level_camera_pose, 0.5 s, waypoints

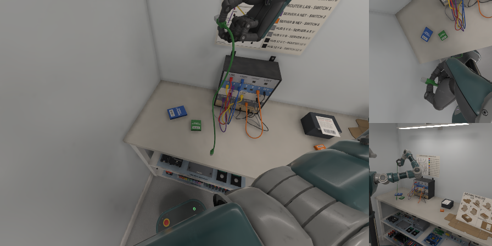R 73 115 347, -97 23 -12, 19 95 24, 0, tips 18 36 106, 19 56 108, 6 45 62, -10 43 56, -22 42 51. Base. Camera 631, 0 82 58, 100 0 0
R518529337403523488519595524000t500500500i500500500m500500500r500500500l500500500 B500500500

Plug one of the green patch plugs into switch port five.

R516525339402520496519596521000t502511494i502488492m500500501l501499500
